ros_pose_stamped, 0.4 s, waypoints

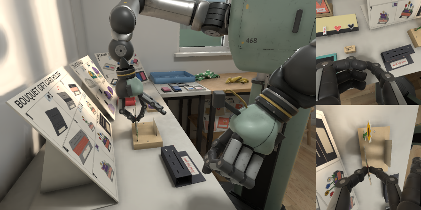R 470 -274 93, -12 6 -99, -85 51 13, 0, tips 0 -8 145, 23 100 132, 0 7 146, -23 99 132. L 526 66 118, 40 -43 -81, -73 -69 0, 0, tips 0 0 145, 23 -11 108, 0 -12 108, -23 -11 108. Base. Camera 788 216 355, -61 -71 -35, -75 66 -1
right_pose: {position: {x: 0.4696, y: -0.2739, z: 0.0934}, orientation: {x: 0.493, y: -0.867, z: -0.056, w: 0.037}}
right_gripper: {position: 0.0000}
right_thumb: {thumb_x: 0.0000, thumb_y: -0.0085, thumb_z: 0.1446}
right_index: {index_x: 0.0230, index_y: 0.0995, index_z: 0.1319}
right_middle: {middle_x: 0.0000, middle_y: 0.0069, middle_z: 0.1461}
right_ring: {ring_x: -0.0230, ring_y: 0.0994, ring_z: 0.1320}
left_pose: {position: {x: 0.5257, y: 0.0659, z: 0.1185}, orientation: {x: 0.874, y: -0.377, z: 0.282, w: 0.122}}
left_gripper: {position: 0.0000}
left_thumb: {thumb_x: 0.0000, thumb_y: 0.0001, thumb_z: 0.1448}
left_index: {index_x: 0.0230, index_y: -0.0112, index_z: 0.1085}
left_middle: {middle_x: 0.0000, middle_y: -0.0115, middle_z: 0.1079}
left_ring: {ring_x: -0.0230, ring_y: -0.0112, ring_z: 0.1084}
base: {forward: 0.0000, left: 0.0000, turn_left: 0.000}

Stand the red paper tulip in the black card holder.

right_pose: {position: {x: 0.4526, y: -0.2536, z: 0.1282}, orientation: {x: 0.493, y: -0.867, z: -0.056, w: 0.037}}
right_thumb: {thumb_x: 0.0000, thumb_y: 0.0006, thumb_z: 0.1405}
right_index: {index_x: 0.0230, index_y: 0.0893, index_z: 0.1394}
right_middle: {middle_x: 0.0000, middle_y: -0.0062, middle_z: 0.1398}
right_ring: {ring_x: -0.0230, ring_y: 0.0894, ring_z: 0.1394}
left_pose: {position: {x: 0.5255, y: 0.0658, z: 0.1185}, orientation: {x: 0.873, y: -0.377, z: 0.283, w: 0.122}}
left_thumb: {thumb_x: 0.0000, thumb_y: 0.0002, thumb_z: 0.1447}
left_index: {index_x: 0.0230, index_y: -0.0113, index_z: 0.1086}
left_middle: {middle_x: 0.0000, middle_y: -0.0114, middle_z: 0.1077}
left_ring: {ring_x: -0.0230, ring_y: -0.0113, ring_z: 0.1086}
base: {forward: -0.0001, left: 0.0000, turn_left: 0.000}
